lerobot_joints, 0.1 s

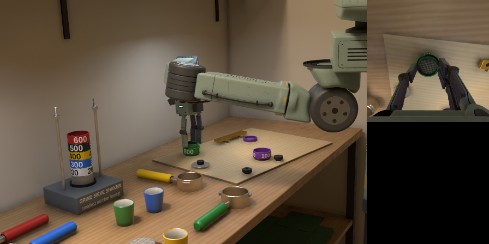R joints -8 101 92 92 79 88 -57, 658 -336 59, 0 1 -100, -44 -90 -1, 49. Torso joints 607. Base. Camera 278 1260 509, 24 -94 -23, -97 -23 -5
{"j1.pos": -8.2, "j2.pos": 100.8, "j3.pos": 91.9, "j4.pos": 91.9, "j5.pos": 79.4, "j6.pos": 88.2, "j7.pos": -56.9, "grip.pos": 41, "t1.pos": 607.2, "forward.pos": 0.0, "left.pos": 0.0, "turn_left.pos": 0.0}

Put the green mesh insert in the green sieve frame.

{"j1.pos": -8.2, "j2.pos": 100.5, "j3.pos": 92.1, "j4.pos": 92.0, "j5.pos": 79.7, "j6.pos": 87.9, "j7.pos": -57.0, "grip.pos": 33, "t1.pos": 607.2, "forward.pos": -0.2, "left.pos": -0.1, "turn_left.pos": 0.0}
